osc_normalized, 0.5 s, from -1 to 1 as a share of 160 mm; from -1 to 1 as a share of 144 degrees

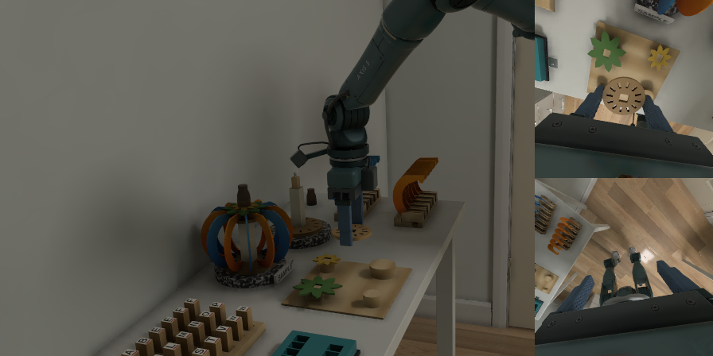R 345 -73 406, 0 0 -100, 0 -100 0, 110. L 198 550 113, 0 0 -100, 66 -75 -1, 67. Base. Camera -688 1134 518, 87 -42 -27, -46 -89 -8

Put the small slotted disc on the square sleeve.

[0.000, 0.000, 0.000, 0.000, 0.000, 0.000, -1.00, 0.703, -0.129, 0.157, 0.000, -0.002, -0.016, -0.14, 0.000, 0.000, 0.000]
